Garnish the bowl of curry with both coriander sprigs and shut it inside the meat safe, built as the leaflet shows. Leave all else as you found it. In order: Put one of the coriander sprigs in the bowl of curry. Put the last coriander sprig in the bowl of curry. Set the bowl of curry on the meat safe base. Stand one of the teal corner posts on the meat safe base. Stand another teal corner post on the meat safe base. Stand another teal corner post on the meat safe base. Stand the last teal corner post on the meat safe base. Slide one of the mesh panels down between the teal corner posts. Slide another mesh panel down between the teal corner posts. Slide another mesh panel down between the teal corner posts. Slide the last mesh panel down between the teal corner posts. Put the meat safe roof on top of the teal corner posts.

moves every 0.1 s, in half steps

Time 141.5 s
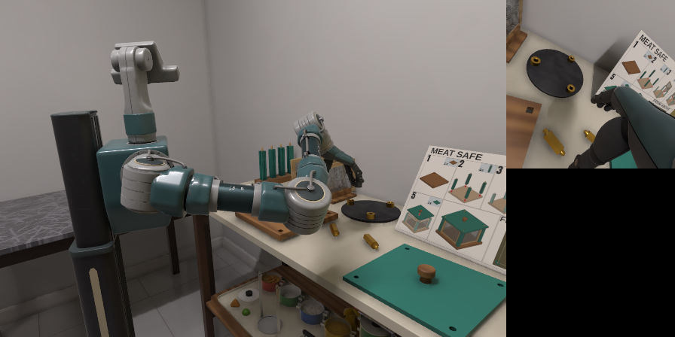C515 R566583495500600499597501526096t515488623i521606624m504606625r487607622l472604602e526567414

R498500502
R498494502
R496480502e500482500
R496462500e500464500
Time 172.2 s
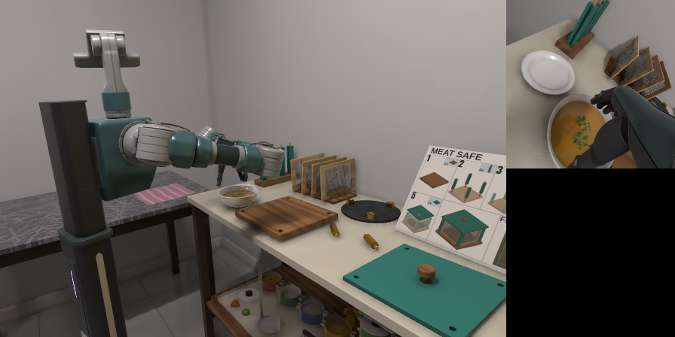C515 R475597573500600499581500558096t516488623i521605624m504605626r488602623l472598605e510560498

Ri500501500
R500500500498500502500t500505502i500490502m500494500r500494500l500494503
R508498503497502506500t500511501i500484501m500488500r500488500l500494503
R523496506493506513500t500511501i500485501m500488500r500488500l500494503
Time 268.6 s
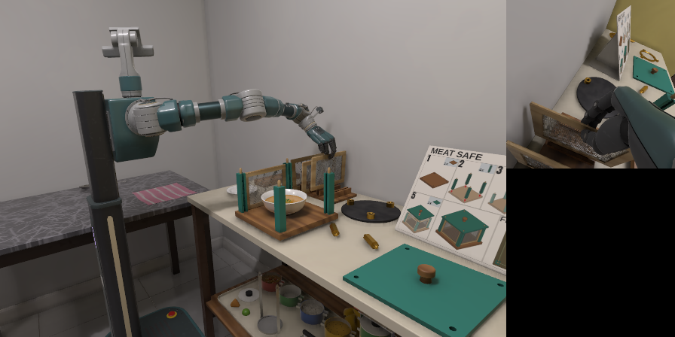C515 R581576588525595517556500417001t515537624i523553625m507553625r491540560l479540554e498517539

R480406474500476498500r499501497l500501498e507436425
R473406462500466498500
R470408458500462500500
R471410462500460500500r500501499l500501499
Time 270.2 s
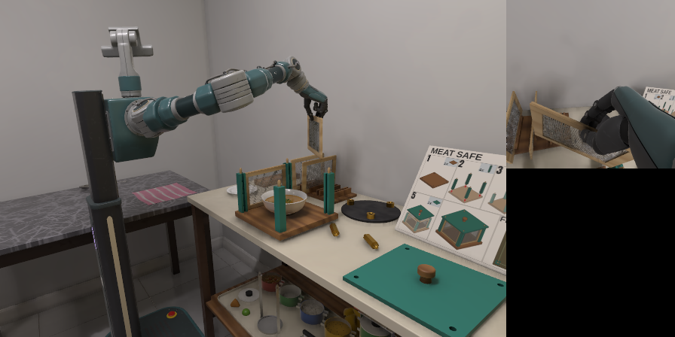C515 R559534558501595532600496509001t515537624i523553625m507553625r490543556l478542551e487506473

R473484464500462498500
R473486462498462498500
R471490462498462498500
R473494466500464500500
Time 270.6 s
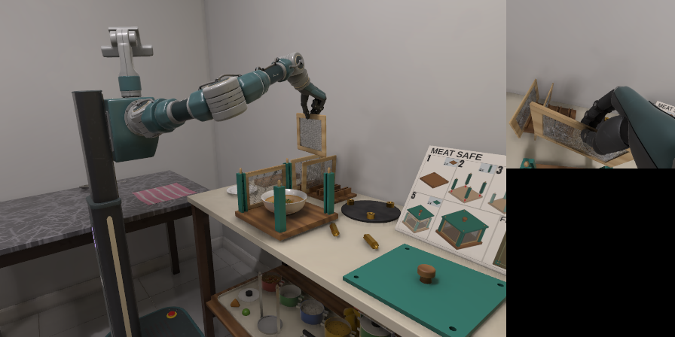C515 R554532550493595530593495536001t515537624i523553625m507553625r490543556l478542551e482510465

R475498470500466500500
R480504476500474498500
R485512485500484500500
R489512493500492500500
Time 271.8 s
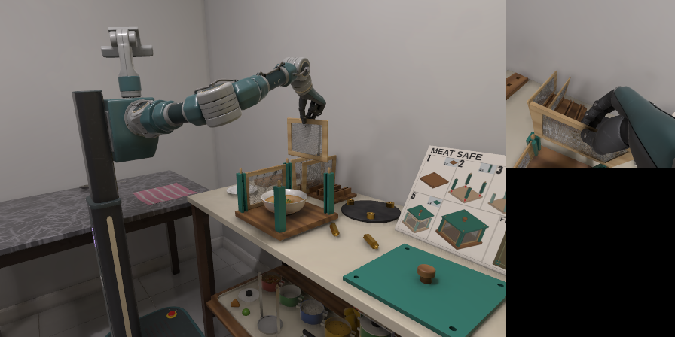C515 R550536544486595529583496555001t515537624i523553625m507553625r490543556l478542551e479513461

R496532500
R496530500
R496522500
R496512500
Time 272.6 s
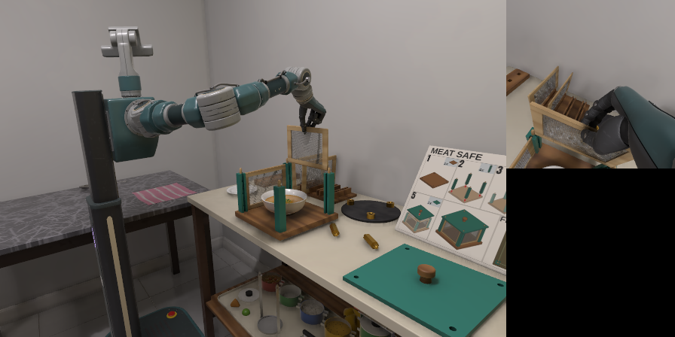C515 R550543544485595529583496556001t515537624i523553625m507553625r490543556l478542551e479515460

R496514500
R496518500
R496514502
R496508502
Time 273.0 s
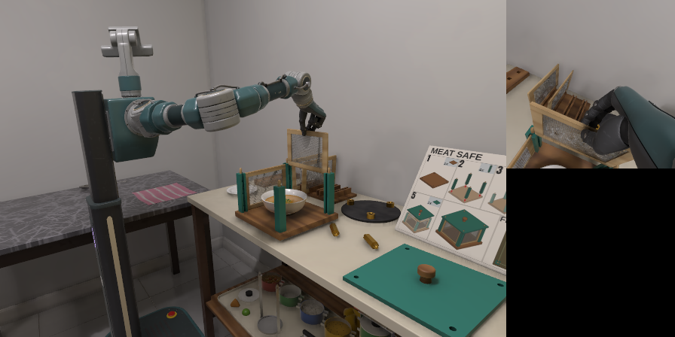C515 R549547544485595528583496556001t515537624i523553625m507553625r490543556l478542551e479516460

hold
hold
Ri499492497m499494498l500500499
R496500500
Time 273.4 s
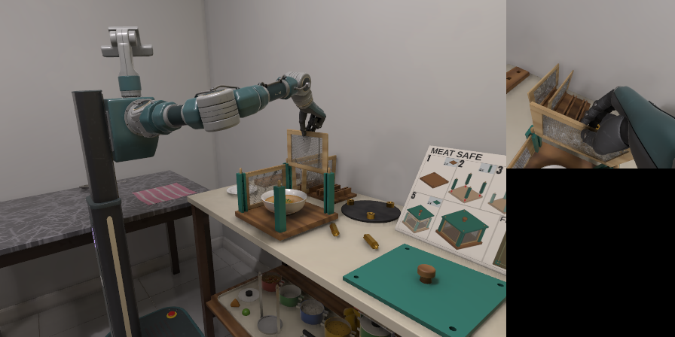C515 R549547544485595529583496556001t515537624i524553625m507554625r490543556l478542551e479516460

R496510500
R496526500
R498548500
R498566500
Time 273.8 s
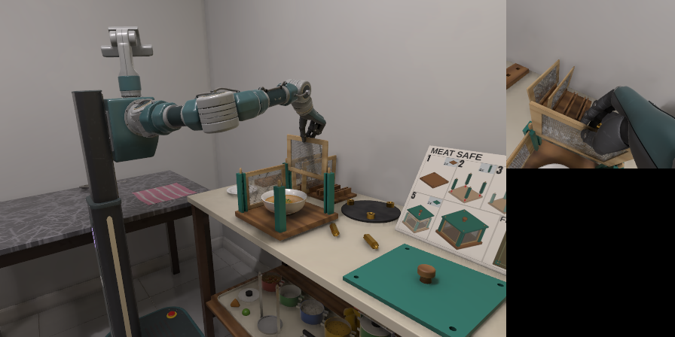C515 R549554544485595528583496556001t515537624i524553625m507553625r490543556l478542551e478517459

R498576500
R496580500
R496580500
R496576502
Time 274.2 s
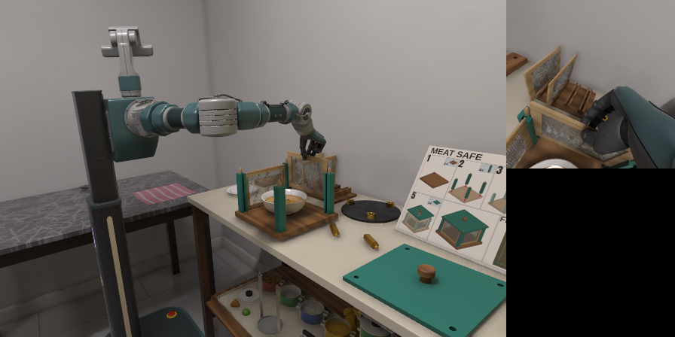C515 R549571544485595528583497556001t515537624i524553625m507553625r490543556l478542551e478521459

R496564502e505504506
R496550500e505500508
R498532500
R498522500
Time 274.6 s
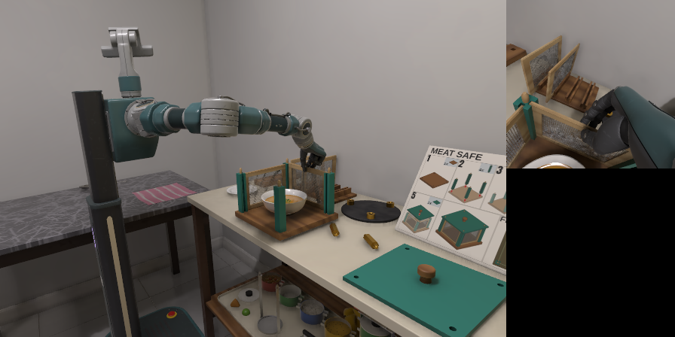C515 R550581544485595529583496556001t515537624i524553625m507553625r490543556l478542551e479521460

R496510500
hold
hold
hold
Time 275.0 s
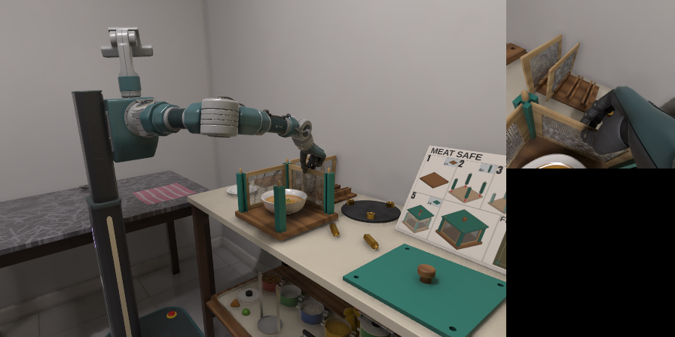C515 R549582544485595529583496556001t515537624i524553625m507553625r490543556l478542551e479521460

Rt501508497i499496498m499497498
R496498500t499500500i500499500m500499500
Rt500499500i500501500m500501500
R496494502t500499500i500502500m500502500
R496480502t500498500i500503500m500503500
R498464504500502500500t500498500i500503500m500503500
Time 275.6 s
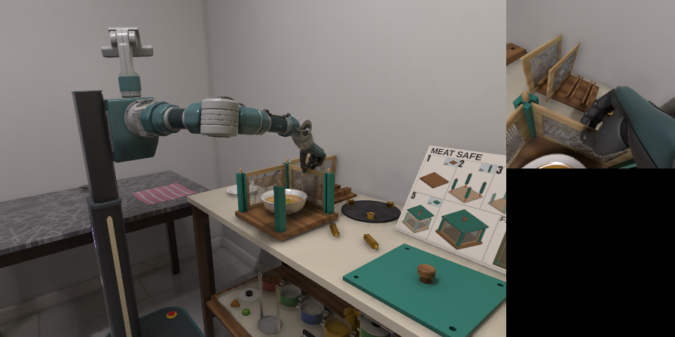C515 R549581544485595528583497556006t515535624i524555625m507556625r490543556l478542551e479521460

R501452512500510500500t500492500i500510500m500510500r500498504l500499503
R504450526500520500500i500510500m500510500
R509464537498528500500t500495500r500498507l501498506
R512482543498534502500l501499503
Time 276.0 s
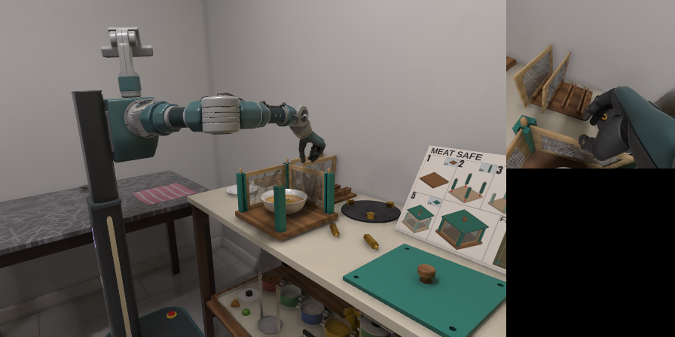C515 R551572549488595530589497545023t515528624i524565625m507566626r490541560l478540554e480519461

R512494545500536502500
R514496545500536500500r500500502l500500502
R512496545500536500500r500500502
R512496547500536500500r500500502e530478550
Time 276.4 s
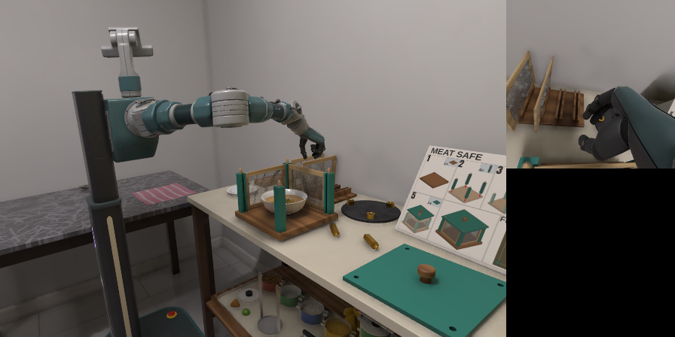C515 R555571558496595531598498520024t515527624i524566625m507567626r490541564l478539557e486516469

R512496547500536502500r500500502l500500502
R514496545500538502500
R514500545500538500500l501500501
R514502545500536500500l501500501
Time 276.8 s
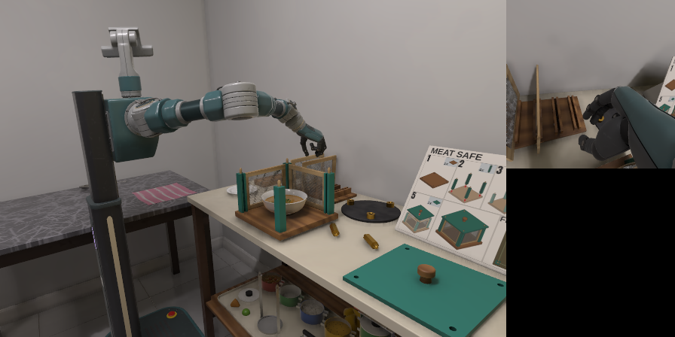C515 R559571567503595531600499493024t515527624i524566625m507567626r490541566l478539559e493512481

R512502547500536500500
R512502545500538500500
R514502547500536502500e521490578
R514504545500536502500e519494585
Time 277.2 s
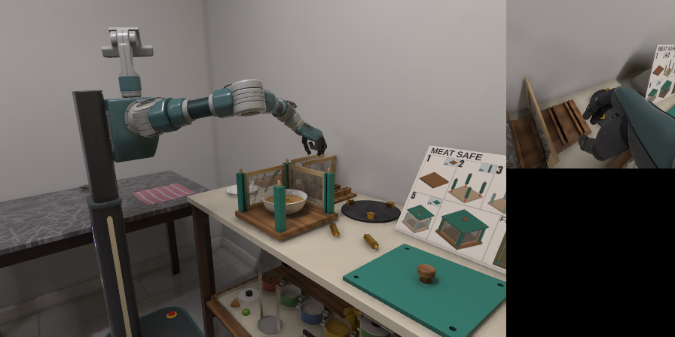C515 R563572577511595529595499467024t515527624i524566625m507567626r490541566l479539560e498510497

R514504545498536500500e516498587
R512508545498536500500e512502591
R514508547500536500500
R514510547500538500500
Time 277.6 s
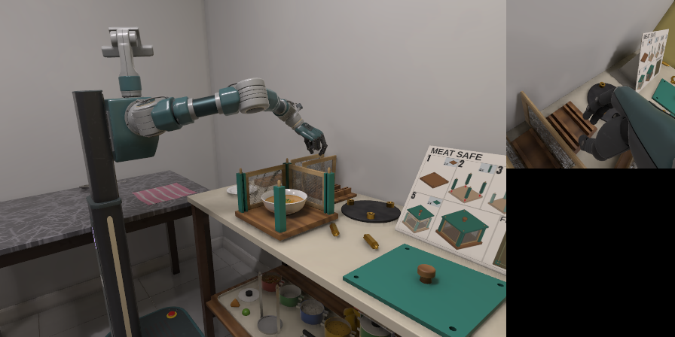C515 R567574586518595525583499444024t515527624i524566625m507567626r490541566l479539560e500510515

R514510547500538502500
R512510545500536502500
R512510541498532500500
R511508537498530500500
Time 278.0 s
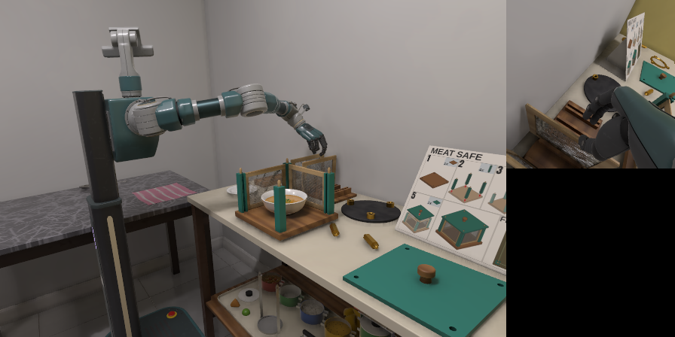C515 R571576596522596519565500424024t515527624i524566625m507567626r490541566l479539560e499515536

R509506529500522500500
R502502518500514500500
R499498506
R498498500500502498500
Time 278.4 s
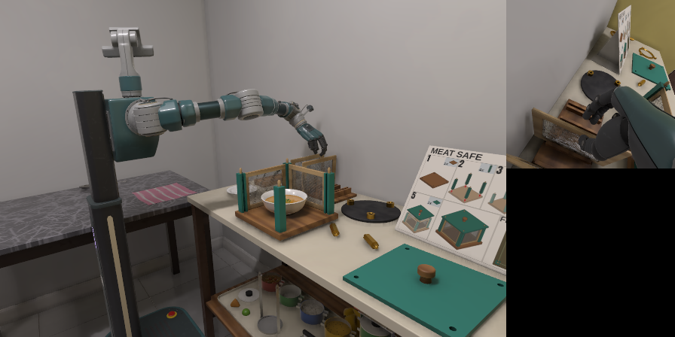C515 R572577600524596516556500417024t515527624i524566625m507567626r490541566l479539560e496518547

hold
R496500500
hold
R496508502
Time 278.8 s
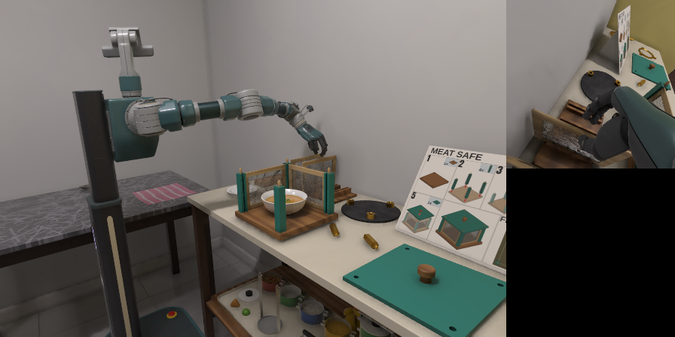C515 R572577600525596516556500417024t515527624i524566625m507567626r490541566l479539560e496518547

R500516500
R500528500
R498532500502500500500
R496530502
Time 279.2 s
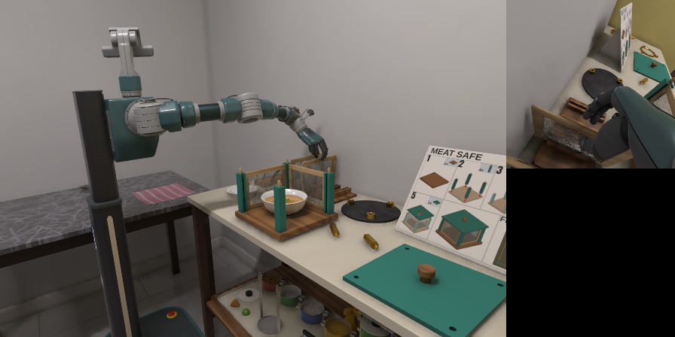C515 R573583600524596516556500417024t515527624i524566625m507567626r490541566l479539560e496522548

R496520500
R496510500
hold
hold
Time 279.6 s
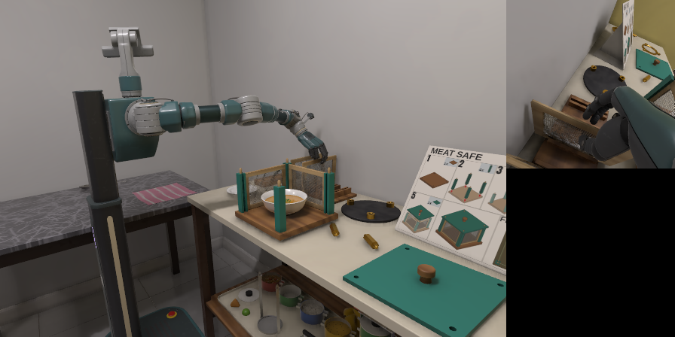C515 R573586600525595517556500417024t515527624i524566625m507567626r490541566l479539560e496524548

hold
Rt500504500i499495500m500494500
hold
Rt500504500i500495500m500494500
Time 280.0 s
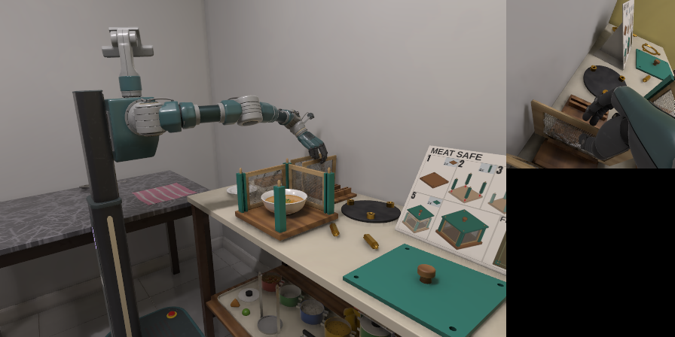C515 R573586600525595517556500417018t515530624i524563626m507562626r490541566l479539560e496524548

Rt500504500i500495500m500494499
Ri500495500m500494500
Rt500504500i500494500m500494500
Rt500504500i500494500m500495500
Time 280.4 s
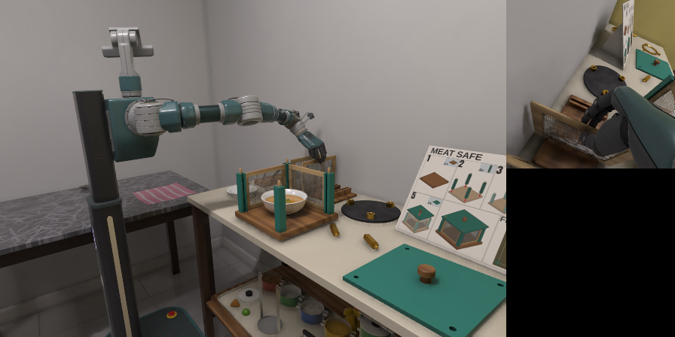C515 R573586600525595517556500417007t515534624i524557626m507556626r490541566l479539560e496524548

Rt500504500i500494500m500495500
Rt500501500i500497500m500499500
Rt501506498i499497498m499496498r500500499l500500499
Rt501514495i498495497m499494496r500500497l500500497
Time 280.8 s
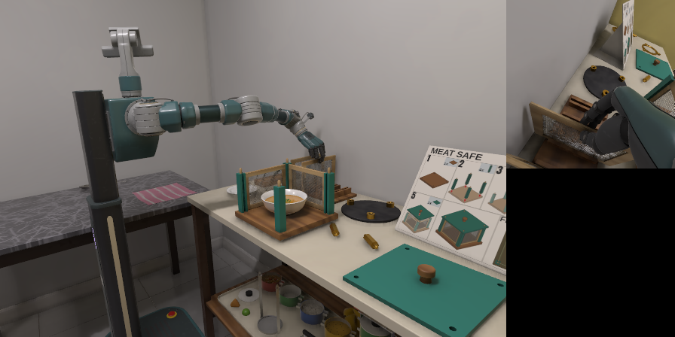C515 R573586600525595517556500417003t515535625i524553626m507553626r490541566l479539560e496523548

Rt502518493i498494496m499492495
R496488500t502516494r500500497
R496472500t502516494i499492497m499491496r500500497l501501498
R496448498l501501498e498470498
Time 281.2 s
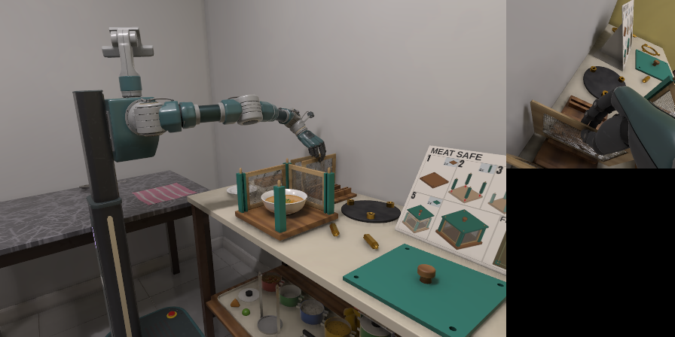C515 R573583600525595517556500417001t515537624i523553625m506553625r490541562l479540556e496522548

R493428495r500500497l501501498
R490410483r500500497l500500498
R485404463
R481400447498500498500r500501497l500500498
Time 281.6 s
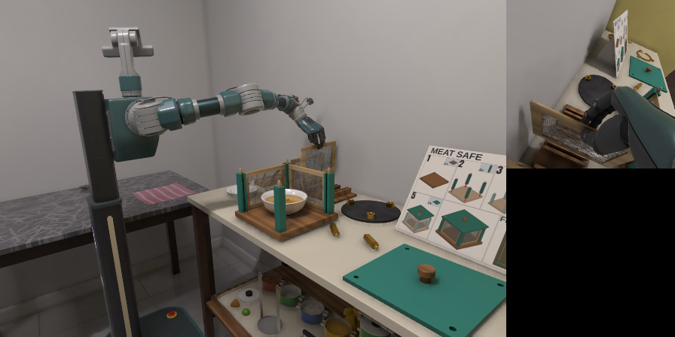C515 R572567597525595517556500417001t515537624i524553625m506553626r491541559l479540554e497512541

R479402444e505442437
R477404444e499442440
R477404444t501516494r499501498l500501498e497450442
R474410438e494456436
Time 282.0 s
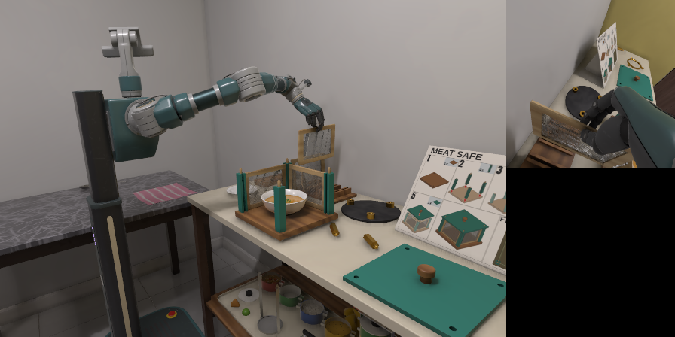C515 R568546585526595516556499417001t515537624i524553625m506553626r490542557l479541552e497499527

R471422426498502500500
R468440412
R465462403
R465476397498500500500
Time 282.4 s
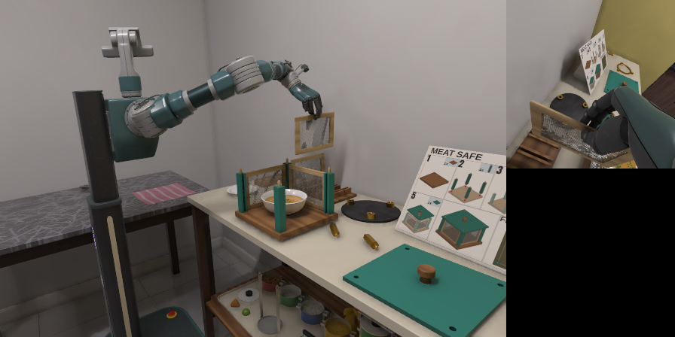C515 R562534567526595515555498416001t515537624i524553625m506553626r490542556l478541551e495494508

R463484395498500498500e481502399
R463486397498500498500e473506398
R461488395e471516402
R463490395498502500500e468526404
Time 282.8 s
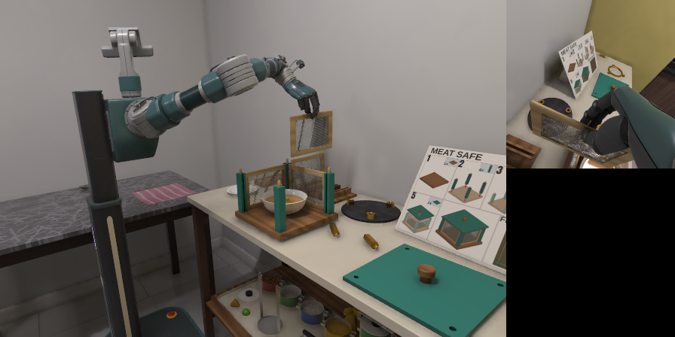C515 R555531544527595514555497417001t515537624i524553625m506553626r490542556l478541551e490495485

R463494395e464534407
R463498395496500500500e460544409
R463502395e456550413
R465504399498502498500
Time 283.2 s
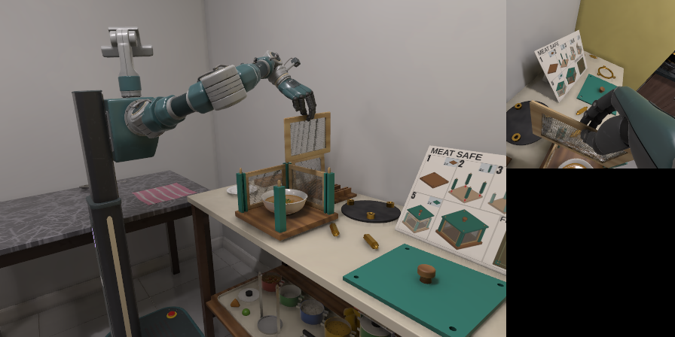C515 R547530522527595513555496416001t515537624i524553625m506553626r490542556l478541551e481504466

R466508405498502498500
R471512424
R482516453
R490514481
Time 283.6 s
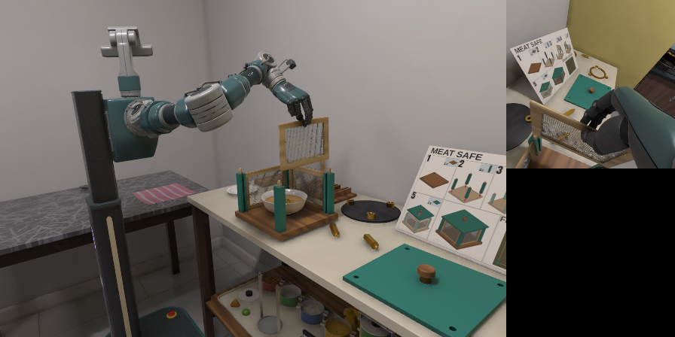C515 R542533506528595512554495416001t515537624i524553625m506553626r490542556l478541551e473515455

R496506496
hold
hold
R496498498
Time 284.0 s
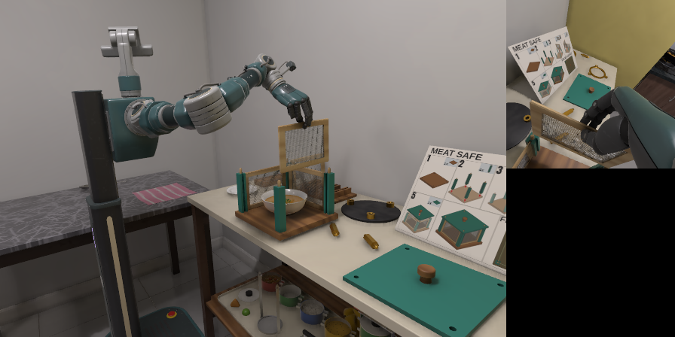C515 R542534505528595512554494416001t515537624i524553625m506553626r490542556l478541551e473516454

R498504500498500500500
R498514500498498502500
R500522502498496502500
R500528500
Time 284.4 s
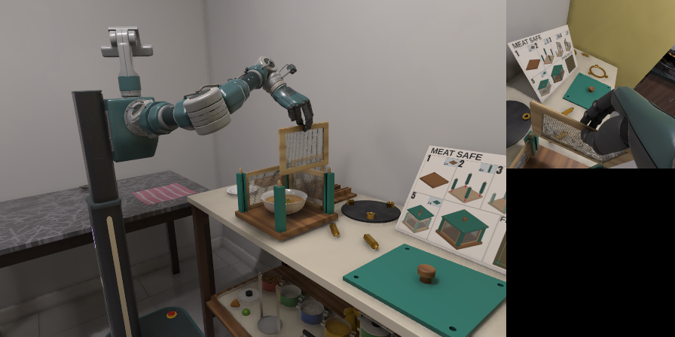C515 R542537505526596511555494417001t515537624i524553625m506553626r490542556l478541551e473516454

R498528500
R496524502
R496516502
hold
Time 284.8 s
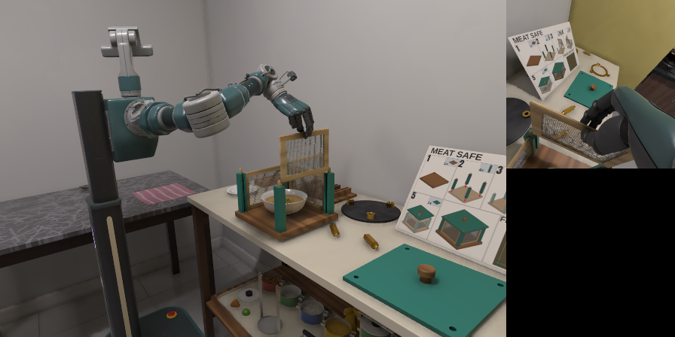C515 R542542505526596511556494417001t515537624i524553625m506553626r490542556l478541551e472518453

hold
hold
R496506500500500502500
R498514500
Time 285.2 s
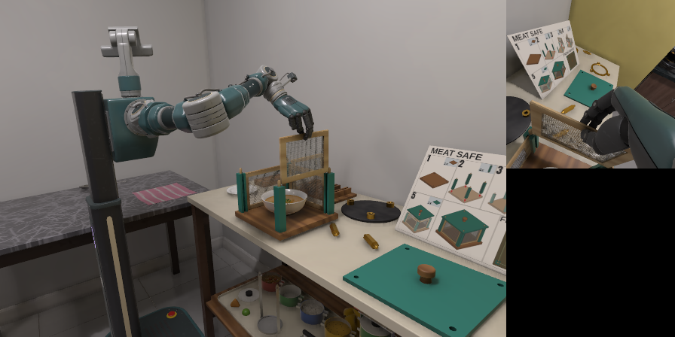C515 R542544505526596511556495417001t515537624i524553625m506553626r490542556l478541551e472518453

R498518500m499490494r500501500
R496514500
R496506502
hold
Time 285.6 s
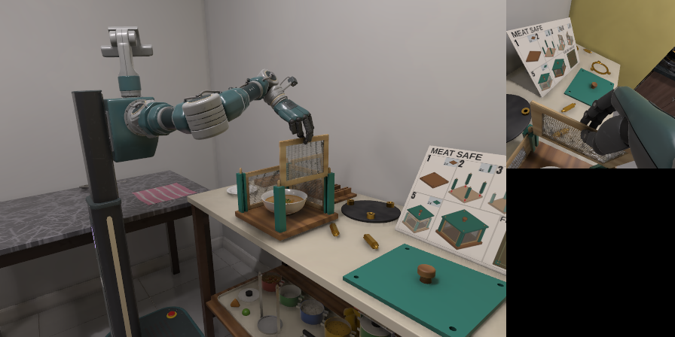C515 R542546505526596511556495417001t515537624i524553625m506552625r490543556l478541551e471519453

hold
R496498500
R496500500
R496512500
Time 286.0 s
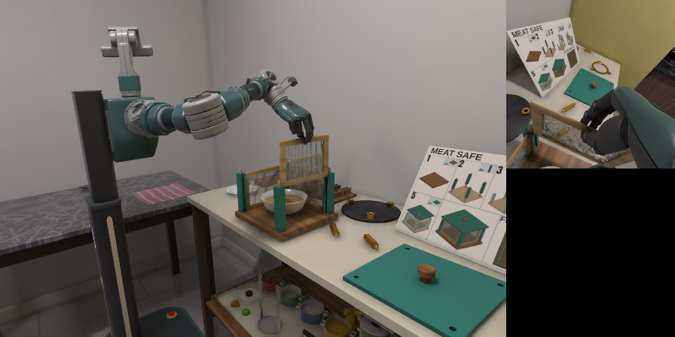C515 R542547505526596511556495417001t515537624i524553625m506552625r490543556l478541551e471519453

R496528500
R498548500
R498564500
R496576500
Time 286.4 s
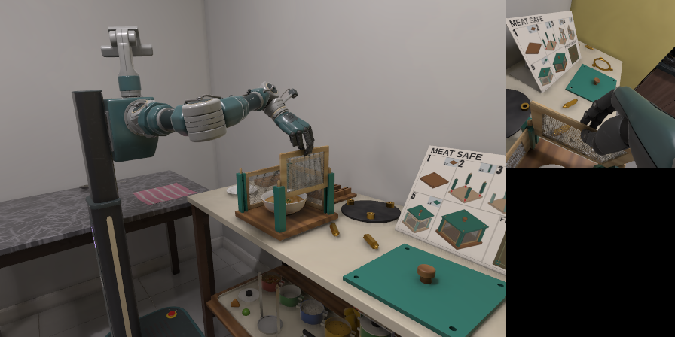C515 R542558505525596511556495417001t515537624i524553625m506552625r490543556l478541551e471521452

R496580500
R496580502
R498576502
R496564500
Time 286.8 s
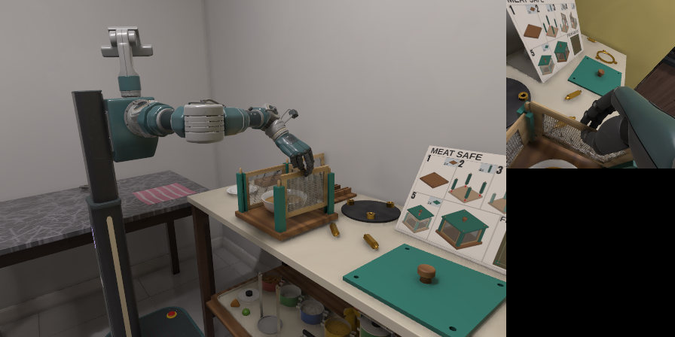C515 R542575505526596511556495417001t515537624i524553625m506552625r490543556l478541551e470523451

R496550500
R496534500
R498522500
hold
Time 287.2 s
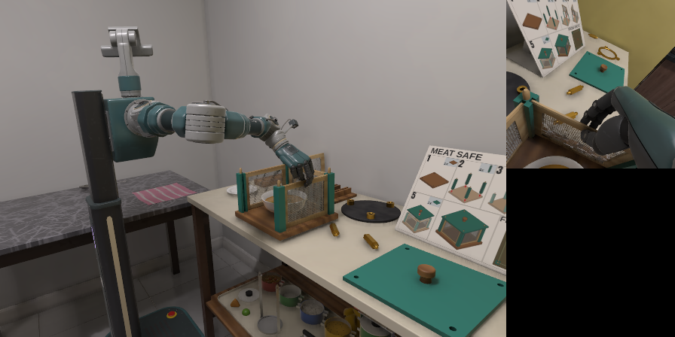C515 R542582505526596511556495417001t515537624i524553625m506552625r490543556l478541551e471523452

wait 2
Rt500512496i498494498m500493497
R498498500t500504499i499498499m500498499
Rt500499500i500501500m500501500
R498494502t500499500i500501500
